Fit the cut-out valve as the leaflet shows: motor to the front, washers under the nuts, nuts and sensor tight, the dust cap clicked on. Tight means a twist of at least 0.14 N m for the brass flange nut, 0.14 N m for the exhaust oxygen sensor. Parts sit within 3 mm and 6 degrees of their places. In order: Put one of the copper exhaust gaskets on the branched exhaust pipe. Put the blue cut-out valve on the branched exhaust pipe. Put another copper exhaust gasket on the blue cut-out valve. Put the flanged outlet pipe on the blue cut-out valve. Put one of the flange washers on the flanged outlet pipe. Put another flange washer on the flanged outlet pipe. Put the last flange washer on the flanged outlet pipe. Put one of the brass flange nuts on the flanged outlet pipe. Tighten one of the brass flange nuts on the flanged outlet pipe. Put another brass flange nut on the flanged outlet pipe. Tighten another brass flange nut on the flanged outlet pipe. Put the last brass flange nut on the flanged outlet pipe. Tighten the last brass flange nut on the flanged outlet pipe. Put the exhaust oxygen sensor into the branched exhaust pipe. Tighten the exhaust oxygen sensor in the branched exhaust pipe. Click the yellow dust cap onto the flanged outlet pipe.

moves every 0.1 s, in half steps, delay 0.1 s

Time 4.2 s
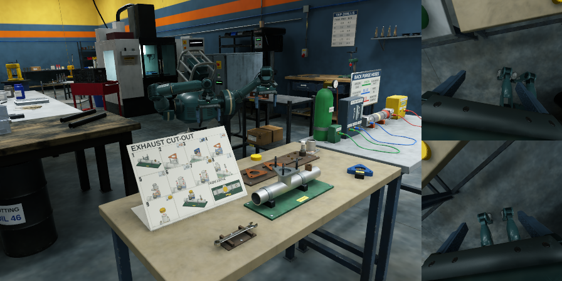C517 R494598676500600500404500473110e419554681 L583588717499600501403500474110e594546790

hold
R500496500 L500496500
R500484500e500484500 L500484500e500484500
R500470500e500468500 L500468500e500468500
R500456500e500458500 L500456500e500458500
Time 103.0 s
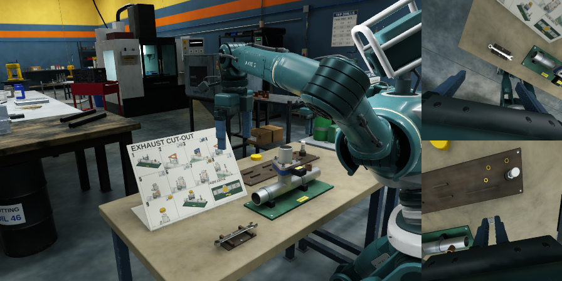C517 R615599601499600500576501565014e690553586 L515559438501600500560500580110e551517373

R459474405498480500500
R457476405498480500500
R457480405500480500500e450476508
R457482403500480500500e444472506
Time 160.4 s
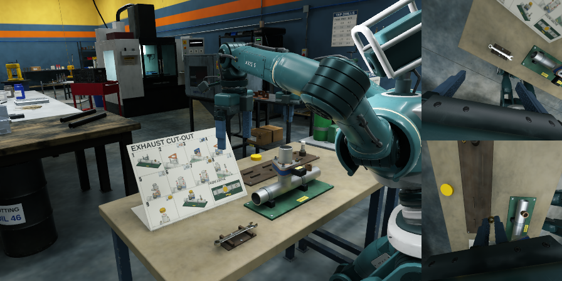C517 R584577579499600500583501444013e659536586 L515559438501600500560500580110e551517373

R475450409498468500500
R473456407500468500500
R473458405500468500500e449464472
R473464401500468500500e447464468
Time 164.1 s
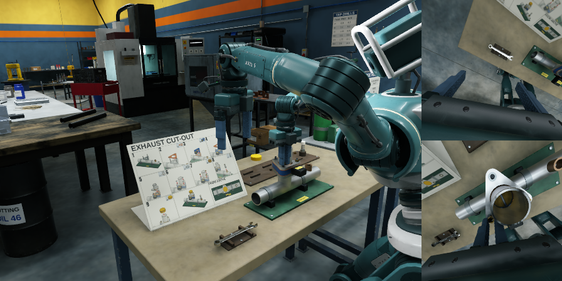C517 R564602508499600499592501540013e613539566 L515559438501600500560500580110e551518373

R500508500
hold
hold
R498502500500544500500
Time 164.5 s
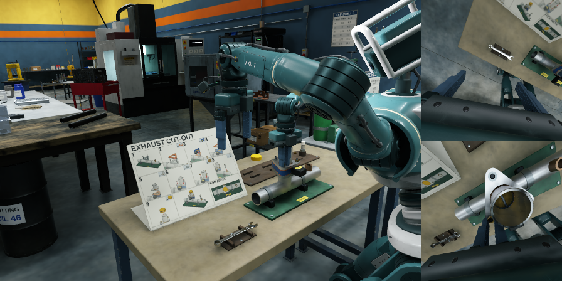C517 R564603508499600500592501540013e613540566 L515559438501600500560500580110e551518373

R496502498500588500500
R496502500500606500500e500482492
R496502500498606500500
R496502502500606498500e502478492
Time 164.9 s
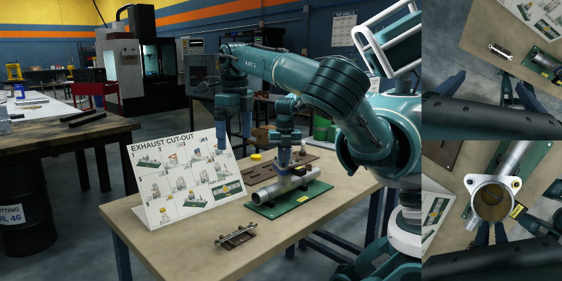C517 R564603508499600500598501481013e613537565 L515560438501600500560500580110e551518373

R496502502500606498500
R496502504500606500500
R496502504500600500500
R498502502500564500500
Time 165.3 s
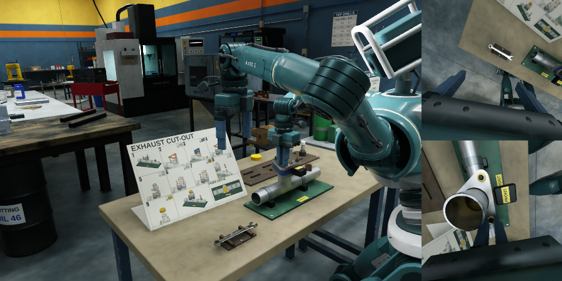C517 R563603508499600499556500417013e613533563 L515559438501600500560500580110e551518373

R500502502500516500505
R502502500500460500500
R502500498500416502500e498512504
R502498496500396502500
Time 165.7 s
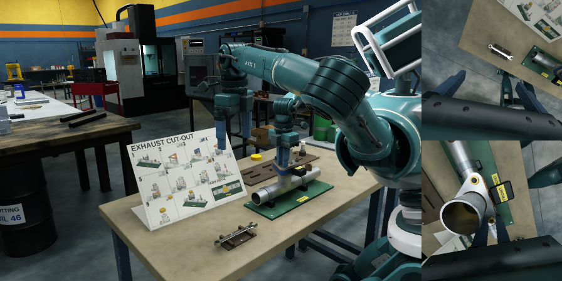C517 R563604508500600499558500418018e613533563 L515559438501600500560500580110e551518373

R504500498500394500500
R504502500500394500500
R504500500500394502500
R504500500500394502500
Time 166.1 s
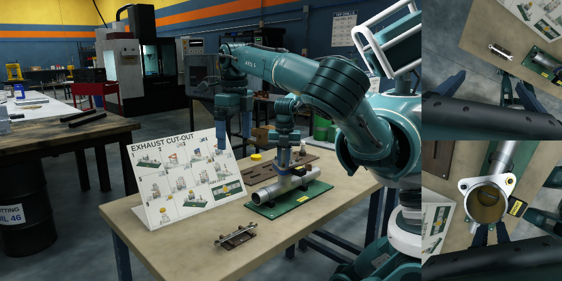C517 R564604508500600499599500483018e613537565 L515559438501600500560500580110e551518373

R504500500500402500500e500510504
R502500500500438500500
R500500500500484500493
R498500500500540500500
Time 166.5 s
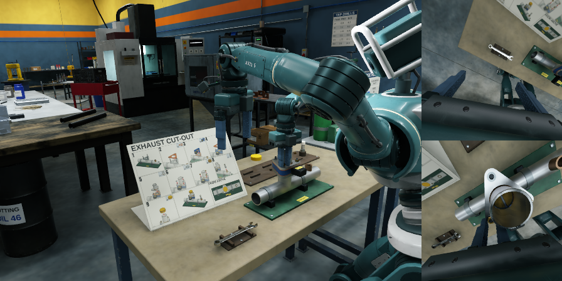C517 R564603508499600499593501538018e613539566 L515559438501600500560500580110e551518373

R498500500500582500500
R496500500500602498500
R496500500500606498500
R496500502500608498500e502474490
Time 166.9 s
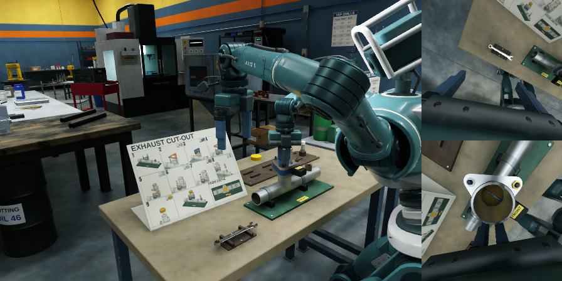C517 R564603508500600499598500481014e613538565 L515559438501600500560500580110e551518373

R496500502500606500500
R498500502500606500500
R498500504500598500500
R498500502500562498500
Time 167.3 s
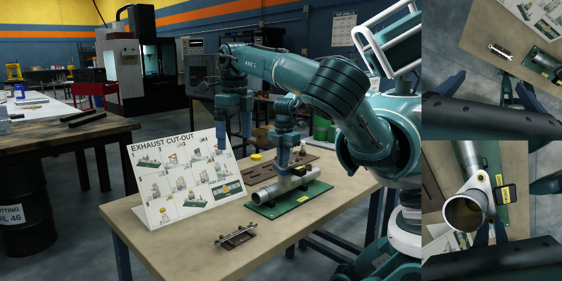C517 R563604508499600499556500417014e613533563 L515559438501600500560500580110e551518373

R500500502502516498510
R502500500500460500504
R502500498500418502500
R502500496500398502500
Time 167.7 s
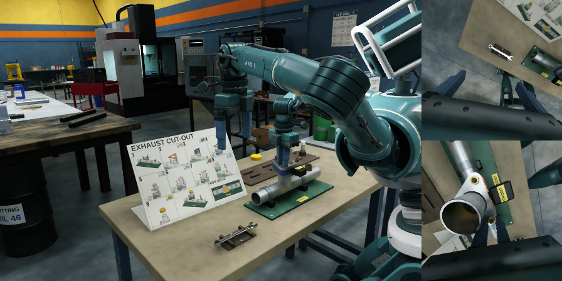C517 R563603508500600499551500414018e613533563 L515559438501600500560500580110e551518373

R504500496500394500500e498516506
R504500498500394500500
R504500500500394500500
R504500500500394500500
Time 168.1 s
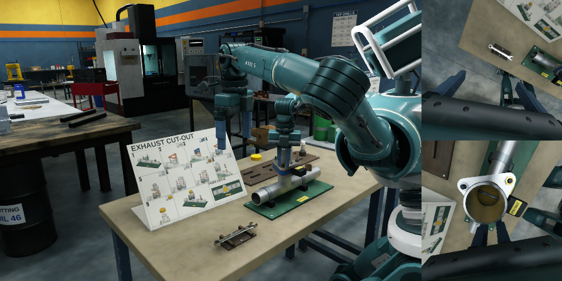C517 R564603508499600499599500483018e613537565 L515559438501600500560500580110e551518373

R502500502500400502500
R502500502500438500500
R500500500500484500492
R500500498500540500500e500486494
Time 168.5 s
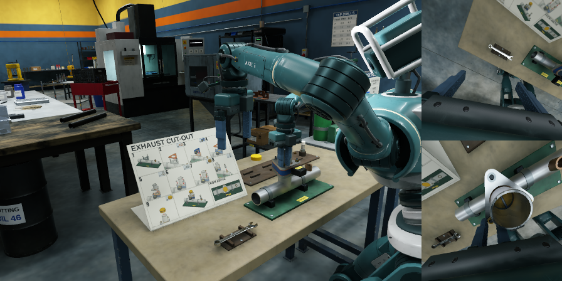C517 R564603508499600499592501539018e613540566 L515559438501600500560500580110e551518373

R498500498500584500500
R498500500500602498500
R496500500500606498500
R496500500500606500500
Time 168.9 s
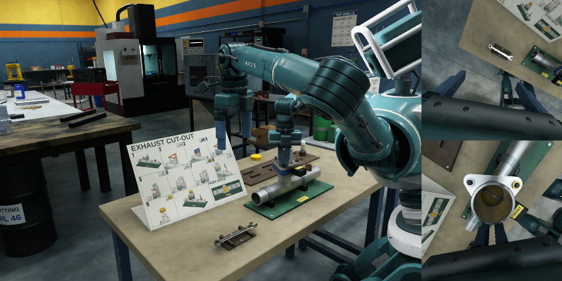C517 R564603508500600499598500481013e613538565 L515559438501600500560500580110e551518373

R496500502500606500500e502476492
R498500502500606500500
R498500502500600500500
R498500502500562498500
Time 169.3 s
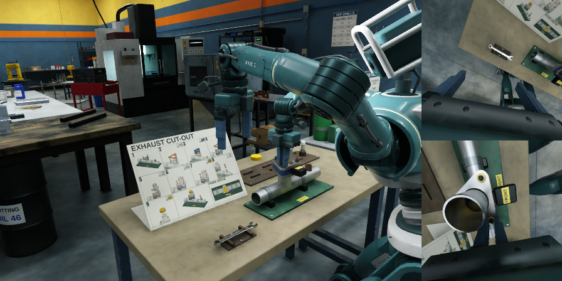C517 R563604508499600499556500417013e613533563 L515559438501600500560500580110e551518373

R500500500500516500505
R500500500500460500500
R502500498500416500500
R502500498500398500500e498516506
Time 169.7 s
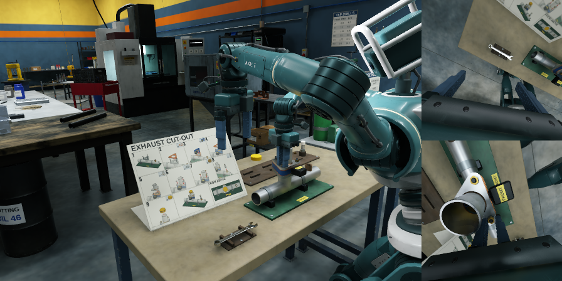C517 R563604508500600499558500419018e613533563 L515559438501600500560500580110e551518373

R504500498500394502500
R504500498500394502500
R504500498500394500500
R504500500500394500500
